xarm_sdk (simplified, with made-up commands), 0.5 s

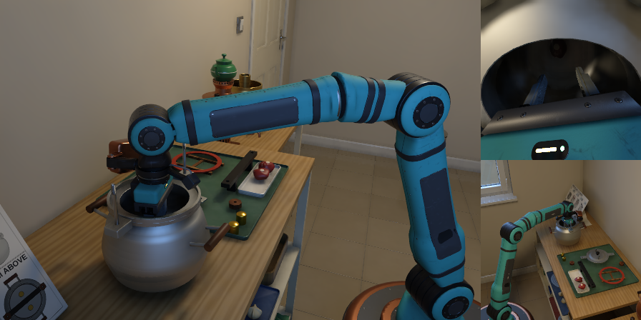R 749 354 110, 0 0 -100, -14 99 0, 56. Camera 414 994 601, 22 -88 -42, -97 -26 4
arm.set_servo_cartesian([749.4, 353.7, 109.6, -179.8, 0.1, -172.1])
arm.set_gripper_position(436)

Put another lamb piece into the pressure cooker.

arm.set_servo_cartesian([750.5, 349.7, 225.1, -179.8, 0.1, -172.1])
